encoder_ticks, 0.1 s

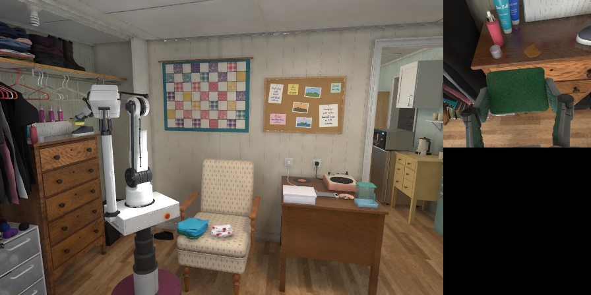R joints -4 -5 85 38 47 -49, 663 159 1410, 65 50 -58, 61 -79 0, 85. Torso joints 295. Base. Camera -1497 732 1528, 71 -69 -17, -70 -72 0
1998,1991,3011,2476,2579,1495,85,295,0,0,2048

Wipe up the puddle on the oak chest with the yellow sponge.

2000,1991,3011,2480,2581,1491,84,295,23,15,2066
